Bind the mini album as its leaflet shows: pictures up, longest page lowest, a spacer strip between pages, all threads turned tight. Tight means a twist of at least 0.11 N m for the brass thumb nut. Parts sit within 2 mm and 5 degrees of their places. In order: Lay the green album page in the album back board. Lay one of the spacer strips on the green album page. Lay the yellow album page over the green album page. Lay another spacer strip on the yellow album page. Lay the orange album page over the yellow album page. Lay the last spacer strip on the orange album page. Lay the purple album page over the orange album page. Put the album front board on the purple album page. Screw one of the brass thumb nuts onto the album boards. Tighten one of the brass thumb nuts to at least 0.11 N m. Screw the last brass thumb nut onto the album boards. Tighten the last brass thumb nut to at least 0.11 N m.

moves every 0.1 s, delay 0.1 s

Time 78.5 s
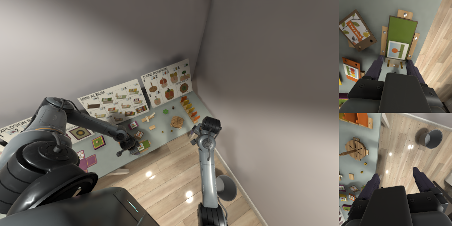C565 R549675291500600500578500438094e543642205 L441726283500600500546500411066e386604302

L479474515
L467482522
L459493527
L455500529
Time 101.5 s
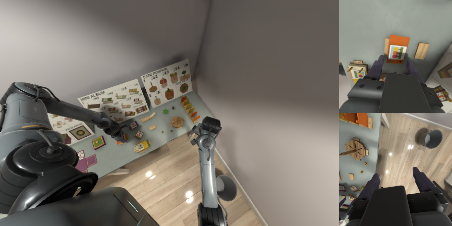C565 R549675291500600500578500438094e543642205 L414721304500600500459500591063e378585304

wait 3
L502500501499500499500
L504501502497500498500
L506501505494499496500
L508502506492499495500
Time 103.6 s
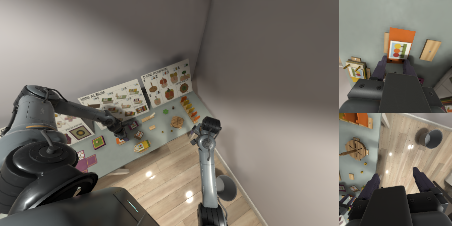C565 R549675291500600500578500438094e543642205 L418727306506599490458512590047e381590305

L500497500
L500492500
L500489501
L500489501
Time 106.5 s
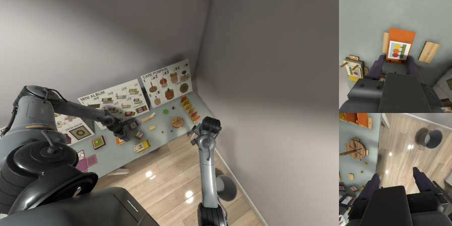C565 R549675291500600500578500438094e543642205 L418728307507599490454512588063e381591305

L500500500500499500482
hold
L500500500500500500500
hold
hold
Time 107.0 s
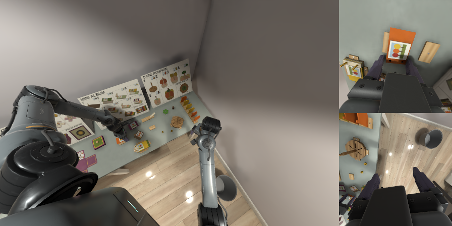C565 R549675291500600500578500438094e543642205 L418728307507599490454512588056e381591305

hold
hold
L500495500
L500491500
L499489501
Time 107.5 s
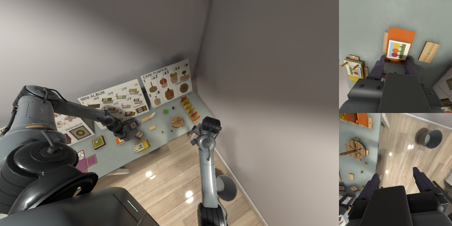C565 R549675291500600500578500438094e543642205 L418727307507599490454512588055e381590305

L500490500
L500493499
hold
hold
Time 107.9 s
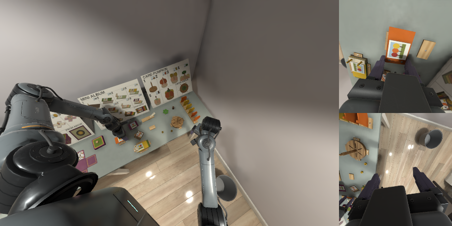C565 R549675291500600500578500438094e543642205 L417723307507599490454512588055e379587305

hold
L501493501501500501500
L501487500501497502500
L504487496500482503500
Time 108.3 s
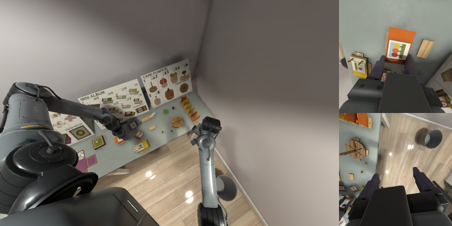C565 R549675291500600500578500438094e543642205 L418721307506599491453511588055e378586305

L508491491499466504500
L511496488499457504500
L512499487499453504500
L512500487498452504500
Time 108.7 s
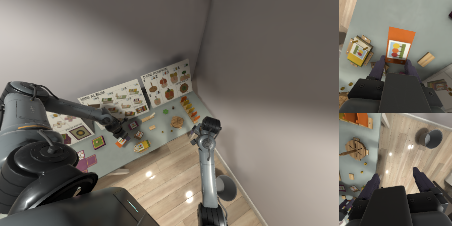C565 R549675291500600500578500438094e543642205 L421717303505600493415508552055e377584304

L512500487498453504500
L512500487498453504500e504504503
L512500487499452504500
L513500488499452504500
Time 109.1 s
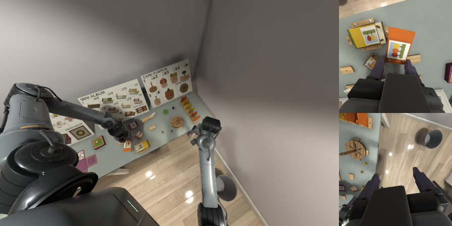C565 R549675291500600500578500438094e543642205 L427717297504600493402503481055e378586304

L512500486498452503500
L512500488499452503500
L512500487499452504500
L513500487499452503500
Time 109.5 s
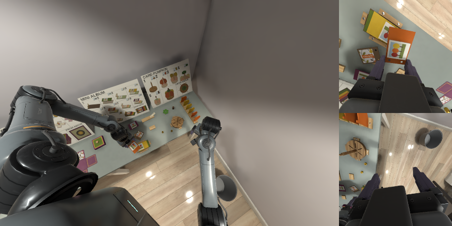C565 R549675291500600500578500438094e543642205 L432717292503600494439498420055e380590304

L511500487499452503500
L511500487499452503500
L512501488499454503500
L510502490499461502500
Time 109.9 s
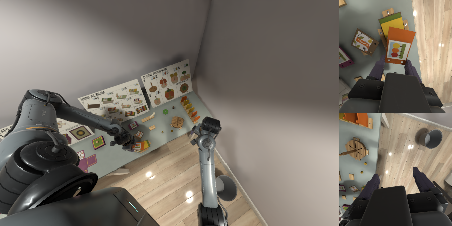C565 R549675291500600500578500438094e543642205 L437717286502600495508495400055e381594304

L507503492499471501500
L504506495500483501500e505507501
L502509499500492501500
L501506500
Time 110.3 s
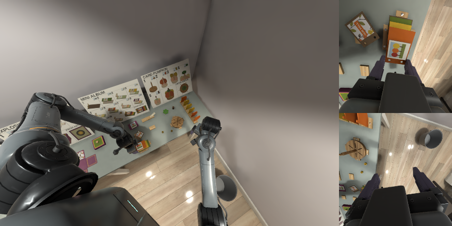C565 R549675291500600500578500438094e543642205 L440720283502600496544495411055e383598303

hold
L500500500
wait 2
L500502500
L500505500
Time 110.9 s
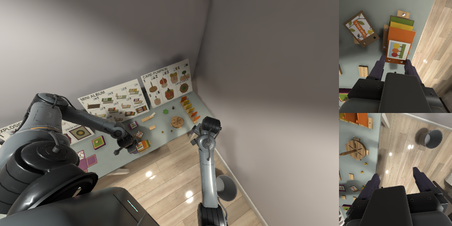C565 R549675291500600500578500438094e543642205 L440721283502600495545495411055e384599303

L500506500
L500505500
L500505500
L500505500
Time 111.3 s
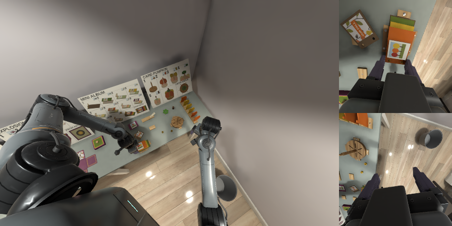C565 R549675291500600500578500438094e543642205 L440723283502600495545495411055e384601303

L500500500
hold
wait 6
L499501499
hold
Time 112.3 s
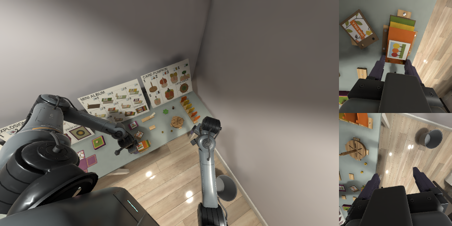C565 R549675291500600500578500438094e543642205 L440723283502600495545495411055e384601303

L500501499
hold
L500501500
hold
L500501500
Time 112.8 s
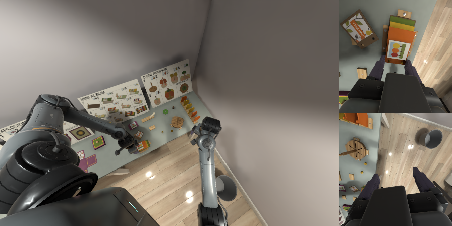C565 R549675291500600500578500438094e543642205 L440723283502600495545495411055e384601303

L500502500
L500503499
L500503499
L500504500
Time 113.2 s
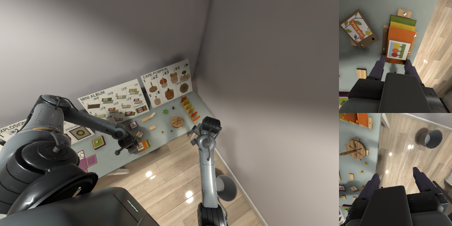C565 R549675291500600500578500438094e543642205 L440724283502600495545495411055e385602303

hold
hold
L500501500500499499511
hold
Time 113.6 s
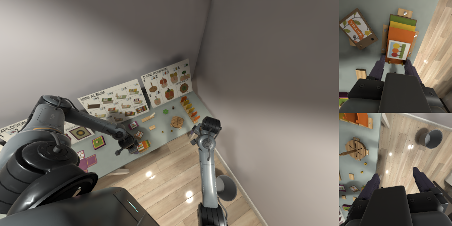C565 R549675291500600500578500438094e543642205 L440725283502600495545495411055e385602303

L500501500500500500500
hold
hold
L500501500
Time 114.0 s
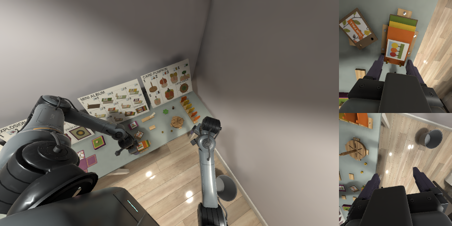C565 R549675291500600500578500438094e543642205 L440725283502600496546495411066e385602302

hold
hold
L500492500
L501484503501501501500
L504480514503506502500
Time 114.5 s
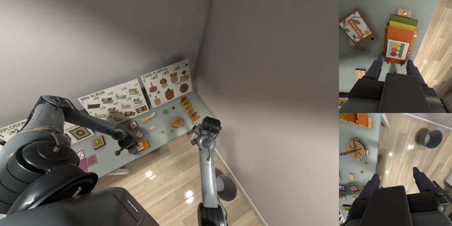C565 R549675291500600500578500438094e543642205 L440724283502600496546495411066e384601303

L509480525504512502500
L514487536503517501500
L517496543501521500500
L519499546499522500500
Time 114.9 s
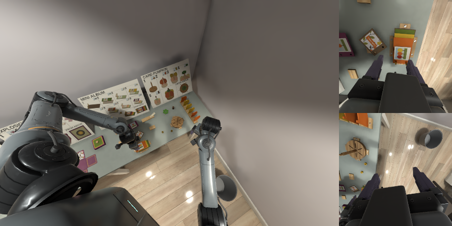C565 R549675291500600500578500438094e543642205 L443716293500600500530500405066e385598305

L518499547500523500500
L519500547500523500500
L518501546500522500500
L519502546500522500500e525505513
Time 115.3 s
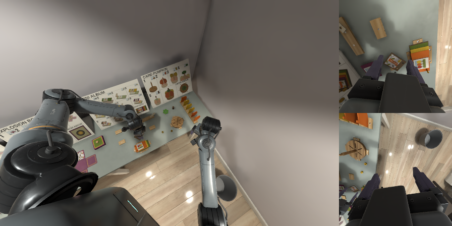C565 R549675291500600500578500438094e543642205 L452716313500600500496500400066e392600310

L518504546500522500500e528505513
L519505546501522500500
L518506545501523500500
L518506545500522500500
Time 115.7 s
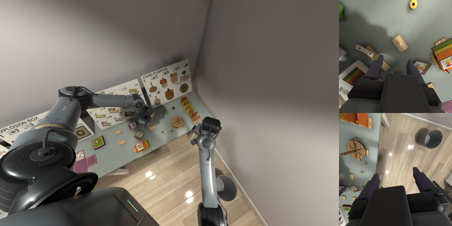C565 R549675291500600500578500438094e543642205 L460718334500600500463500407066e404603315

L517505543500520500500
L513504532501516500500
L508503520501510500500
L503502510501505500500
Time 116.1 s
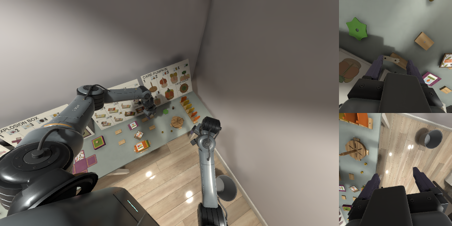C565 R549676291500600500578500438094e543642204 L467720351500600499437500422066e419606319

hold
hold
hold
L498504501
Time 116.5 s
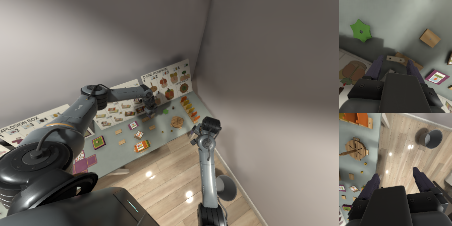C565 R549676291500600500578500438094e543642205 L468721354500600500433500425066e421606319

L496508502
L496510502
L498511501
L500510501
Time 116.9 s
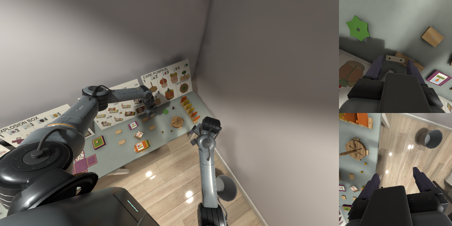C565 R549676291500600500578500438094e543642205 L467724355500600500434500425066e422607318

L500508500
L499504500
hold
hold
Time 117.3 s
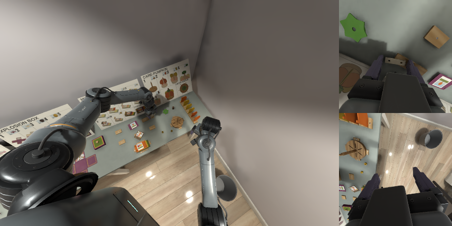C565 R549676291500600500578500438094e543642205 L467727355500600500434500425066e424609318

L500500500500500500478
hold
hold
hold
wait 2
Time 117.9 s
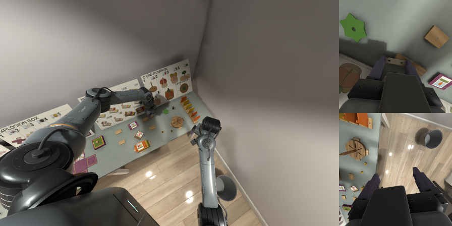C565 R549676291500600500578500438094e543642205 L467727355500600500434500425055e424609318

L500498500
L500493500
L500489501
L500488501
L500491500
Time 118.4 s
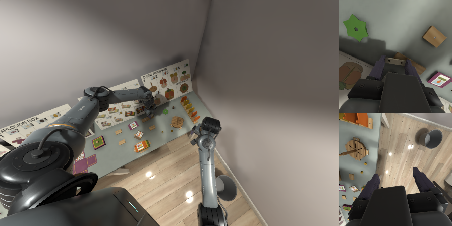C565 R549676291500600500578500438094e543642205 L467724355500600500434500425055e422608318

hold
hold
hold
L498495494500499500500
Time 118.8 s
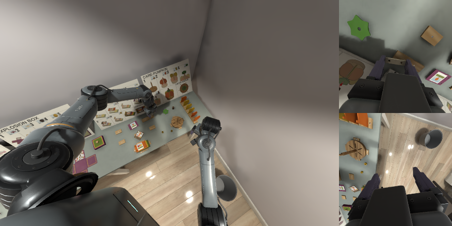C565 R549676291500600500578500438094e543642205 L467722355500600500434500425055e421606319

L495490485500497500500
L489488472500492501500
L485489461499486500500e467490495
L484494455499480500500
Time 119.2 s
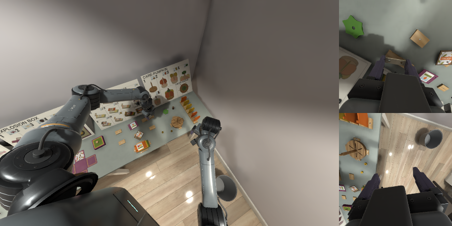C565 R549676291500600500578500438094e543642205 L464718346500600501441500420055e413604318

L483498454500477500500
L484500453500476500500
L483500454499476500500
L483500454499476500500
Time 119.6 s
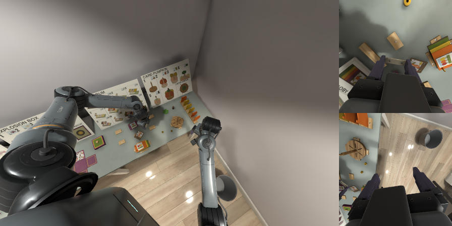C565 R549675291500600500578500438094e543642205 L456716325500600500472500404055e400601314

L483500454500476500500
L483501453500476500500
L484501454500476500500
L484500454500477500500
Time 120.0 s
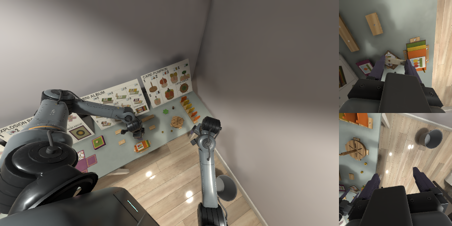C565 R549675291500600500578500438094e543642205 L448717305500600500509500400055e390600308

L483500455500477500500e487495492
L485501461499480499500
L489503470499485499500
L493507482500491500500
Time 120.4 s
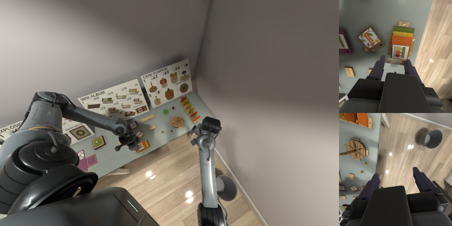C565 R549675291500600500578500438094e543642205 L442717287500600500540500408055e384598305

L498509492500496500500
L500507498
hold
hold
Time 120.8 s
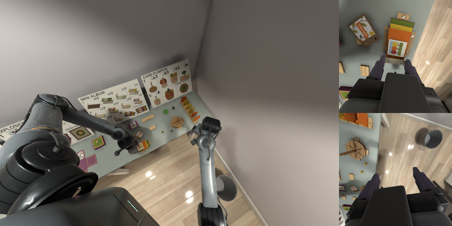C565 R549676291500600500578500438094e543642205 L441720283500600500545499411055e384600303

hold
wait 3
L500501500
L500503500
L500505500
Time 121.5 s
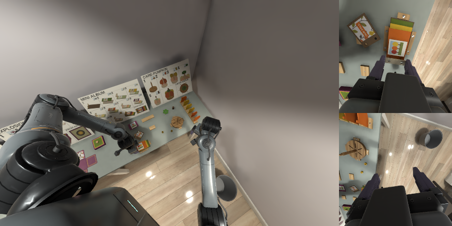C565 R549675291500600500578500438094e543642205 L441720283500600500545500411055e384600303

L500506500
L500505500
L500505500
L500505500
